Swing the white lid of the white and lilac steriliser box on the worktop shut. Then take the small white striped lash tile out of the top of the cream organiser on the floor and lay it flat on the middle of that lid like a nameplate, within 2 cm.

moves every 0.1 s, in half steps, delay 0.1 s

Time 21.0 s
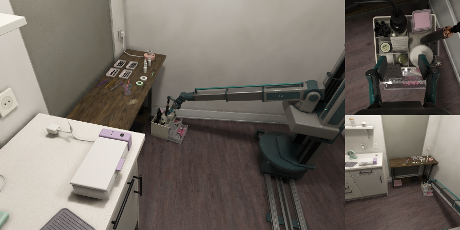C539 R524828660456588517535499594064e571769643

hold
R489512502
R477526503
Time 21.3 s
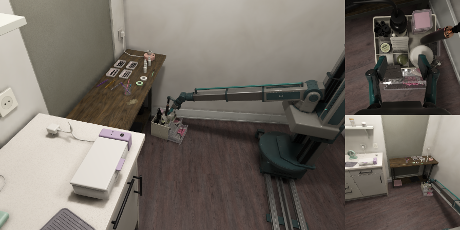C539 R523828660456588517535499594064e571769643

R462540504
R456548505
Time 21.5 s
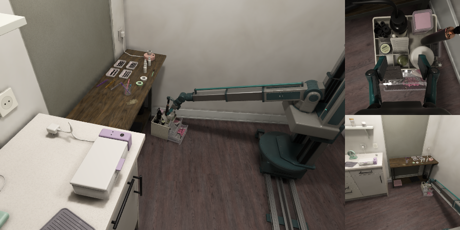C539 R522830660456588517535499594064e569771643

R458548505
R466546507
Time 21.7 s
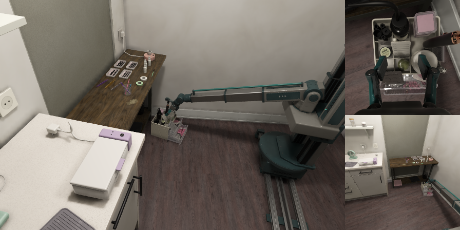C539 R518834661456588517535499594064e565775644

R474540507
R480536506
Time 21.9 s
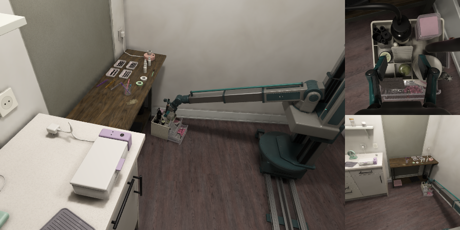C539 R515838661456588517535499594064e562778644

R485532505
R487528505
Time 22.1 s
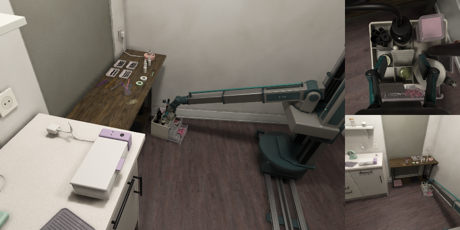C539 R513841662456588517535499594064e560781645

R491518504
hold
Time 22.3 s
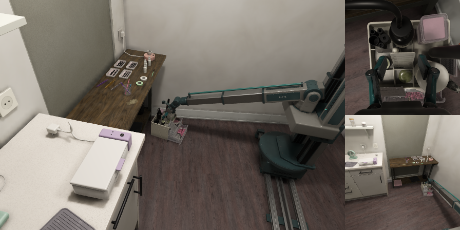C539 R512844662456588517535499594064e559784645

hold
hold
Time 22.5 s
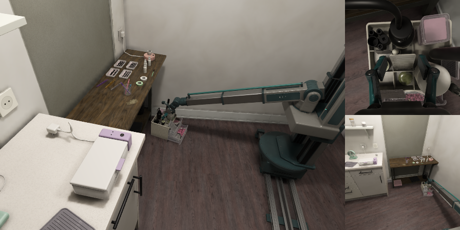C539 R512845662456588517535499594064e558785646

R500500500500498500485
hold
hold
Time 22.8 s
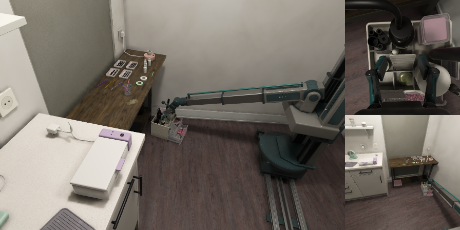C539 R512845662456588517535499594064e558785646

hold
hold
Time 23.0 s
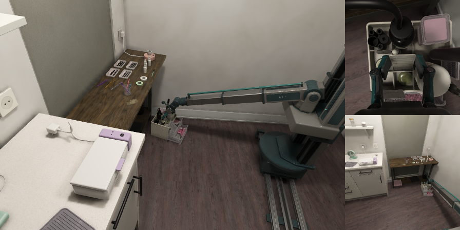C539 R512845662456588517534499594052e558785646

hold
hold
R500500500500500500496
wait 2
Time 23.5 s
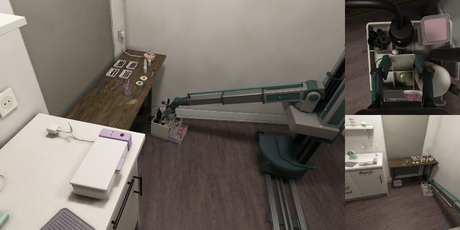C539 R512845662456588517534499594052e558785646

hold
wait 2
R498484500
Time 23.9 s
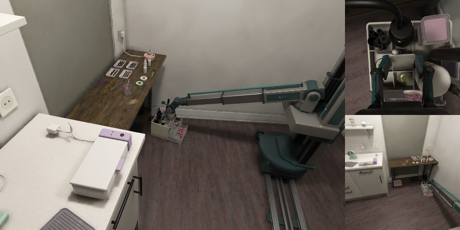C539 R512845662456588517534499594052e558785646

R498466502
R496446501
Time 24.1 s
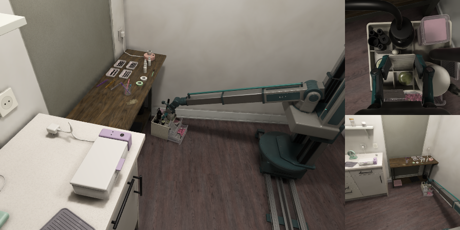C539 R511844662456588517534499594052e558784646

R500432500
R509410496
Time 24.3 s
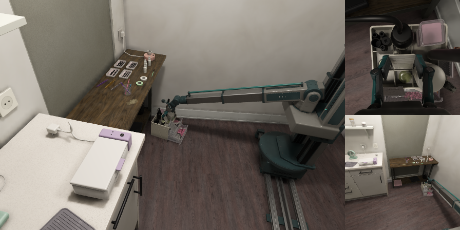C539 R511839663456588517534499594052e558781646

R523388491
R532366483502496498500
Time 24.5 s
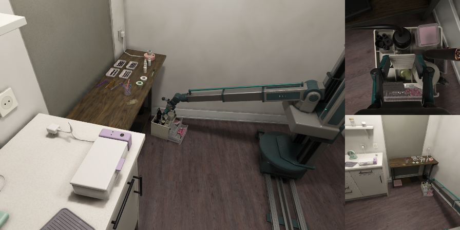C539 R512831662456588517534499594052e559775646

R539358472505490497500
R540358456509478496500
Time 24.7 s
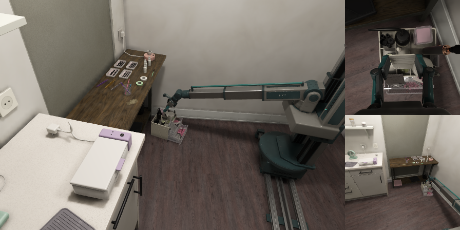C539 R515820661456588517533499594052e561765644

R542366440516466493500
R542378427520456492500
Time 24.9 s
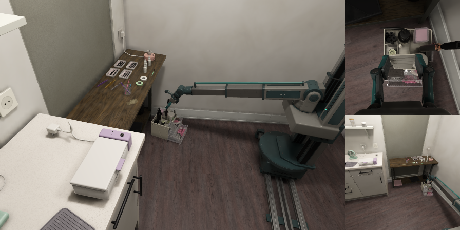C539 R518808657456588516527496596052e565753642

R539386423523450491500
R537392422524448491500
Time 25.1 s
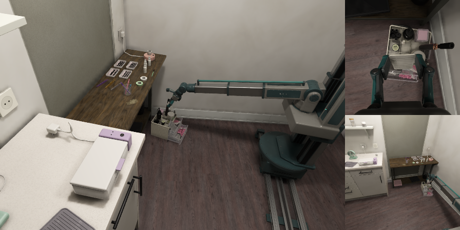C539 R522797651456588516514489598052e569744636

R534394421524448491500
R532394421524448491500
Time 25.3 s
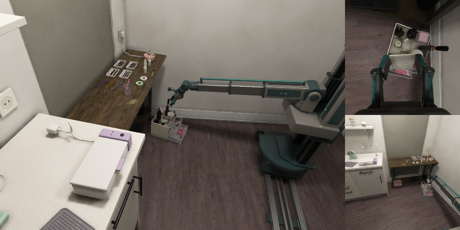C539 R525788644456588516498482598052e573735631

R529396422524448491500
R525396424524446491500
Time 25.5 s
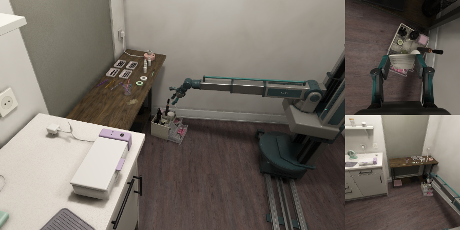C539 R528779638456588515483475595052e576727625

R523396423524448491500
R521394425524448493500
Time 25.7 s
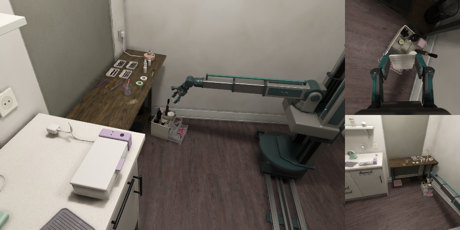C539 R530770631456588515468469589052e579719619

R517394424524448493500
R514396427524448493500
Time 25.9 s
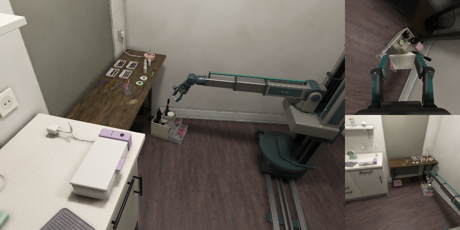C539 R532762625455588515454463581052e581711613

R510394426524446491500
R508394428524448491500
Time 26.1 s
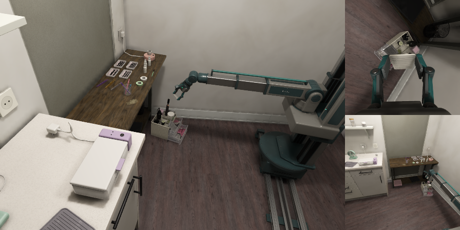C539 R533753619455588514442459570052e583703608

R506394428524448491500
R502394427524448493500
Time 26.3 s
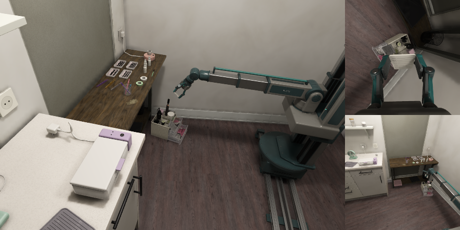C539 R534744612455588513431456557052e584695603

R497394428524446493500
R493396427524446493500
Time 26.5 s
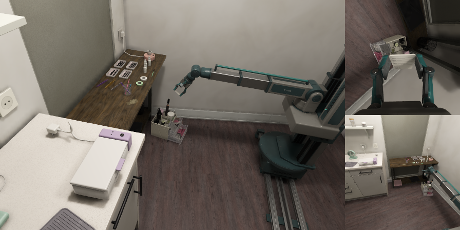C539 R534735606455588513422454542052e584687598

R491396430524448493500
R489394430524448493500
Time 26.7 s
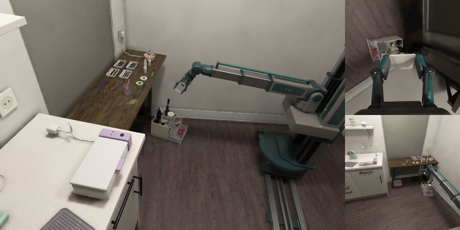C539 R533726600455588512416453526052e584680593

R486394432524448495500
R482394431526448495500
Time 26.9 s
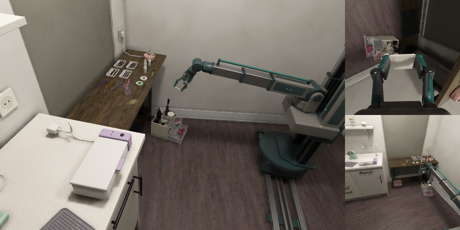C539 R533717594455589512412454510052e583672588

R478394432526448495500
R476396433526448493500
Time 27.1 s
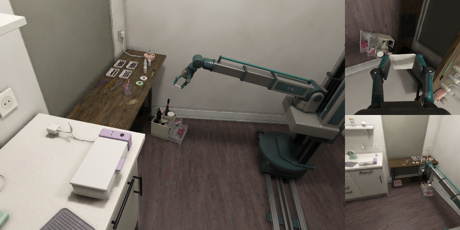C539 R531708589454588511411455493052e582664583

R474396433524448493500
R469394434524446493500
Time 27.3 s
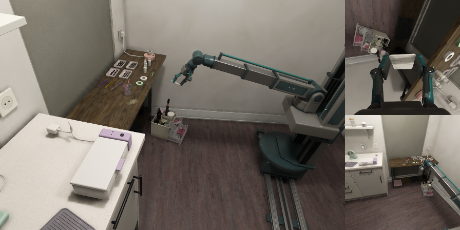C539 R529699583454588511413458476052e580656578

R467394434524446495500
R463394437526448495500
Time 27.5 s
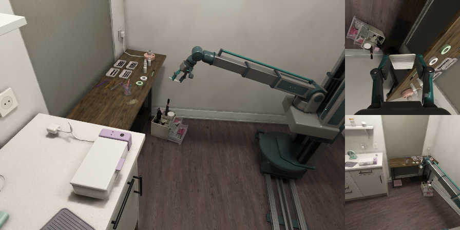C539 R527690577454588510417462460052e578648573

R461394436526448495500
R457394435526448495500
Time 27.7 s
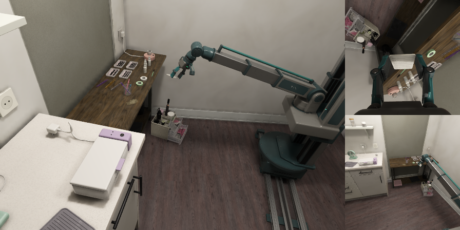C539 R524681572454588510424466445052e575640569

R454394437526448495500
R450396436526446495500
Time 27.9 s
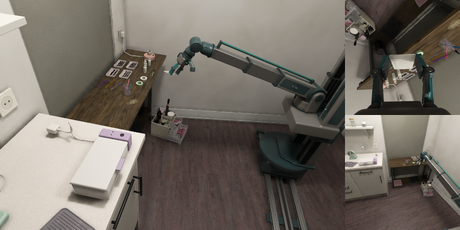C539 R520672566454588509433472431052e571632564

R448394438526448495500
R446394439526448495500
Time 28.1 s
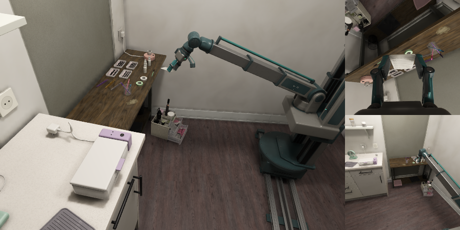C539 R516663561454588509444479420052e567624559

R444394439524448495500
R447402443524450495500
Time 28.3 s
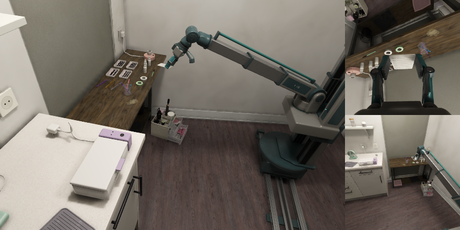C539 R511654556454588508457486411052e562615555

R450410448521454496500
R462428459517464498500
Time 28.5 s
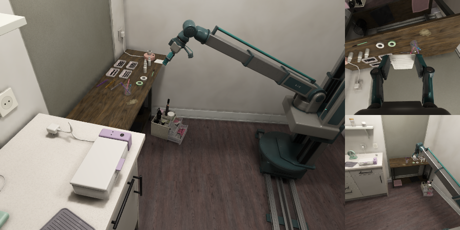C539 R507646551454588508470493405052e557607551

R471450471513474499500
R483472486
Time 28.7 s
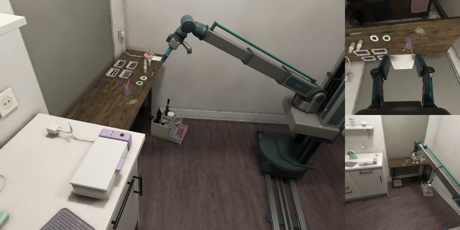C539 R504640547454588507480498402052e553601547

hold
R498496498
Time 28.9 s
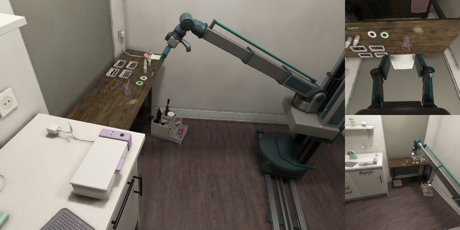C539 R502638546454588507484500401052e551598546

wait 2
B500501500
B500505500
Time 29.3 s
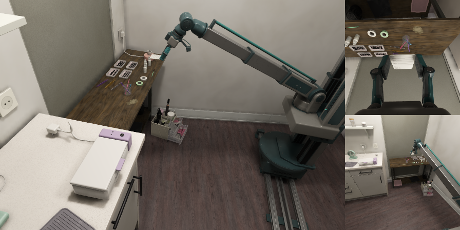C539 R502637546454588507485500401052e551597546

B500512500
B500519500
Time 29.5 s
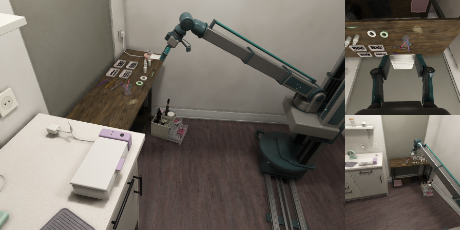C539 R502637545454588507485500401052e551597545

B500526500
B500532500
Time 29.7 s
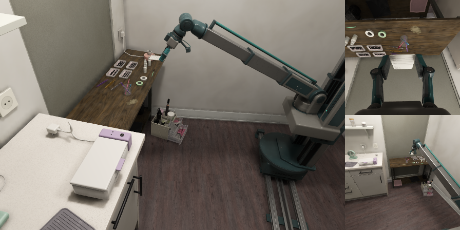C539 R501637542454588507485500401052e550597541

B500537499
B500542499
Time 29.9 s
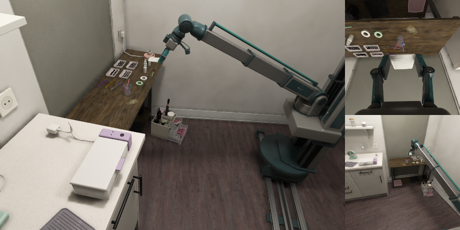C539 R500637535454588507484500401052e549597535

B500548500
B499553500
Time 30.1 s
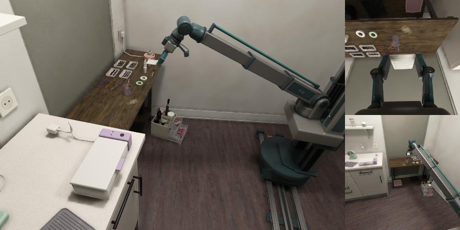C539 R498637524454588507484499401052e546597521

B499557499
B500561499
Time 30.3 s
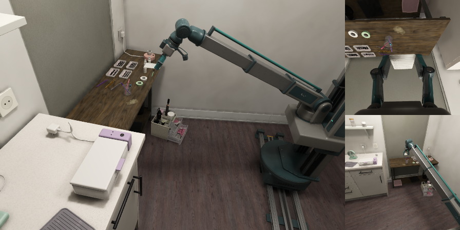C539 R496638515454588507484500401052e545597515

B500564500
B499567500
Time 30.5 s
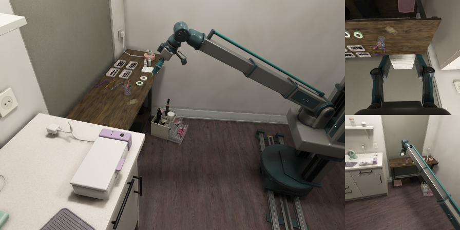C539 R494637503454588507484500401052e543597502

B499570499
B500572499
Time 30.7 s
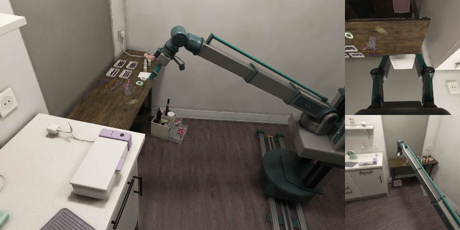C539 R492637489454588507484500401052e540597488

B500573499
B499573500
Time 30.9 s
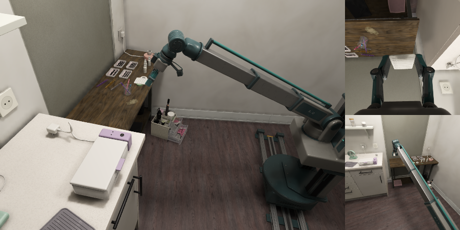C539 R488637474454588507484500401052e537597473

B499573500
B499573499
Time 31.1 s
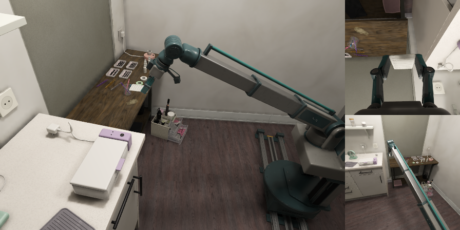C539 R486637458454588507484500401052e535597458

B499572499
B500570499
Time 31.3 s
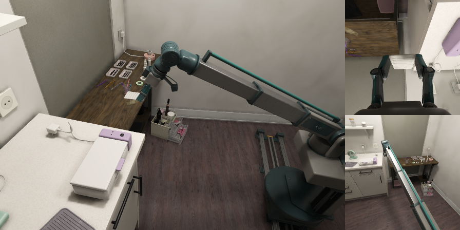C539 R483638443454588507484500401052e532597442

B500568500
B499566500
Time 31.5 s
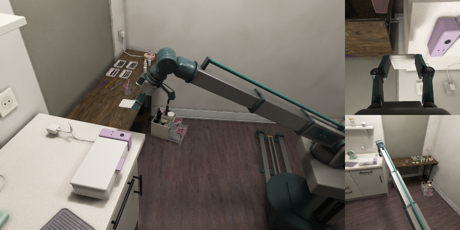C539 R480637428454588507484500401052e529597427

B499563500
B499558499
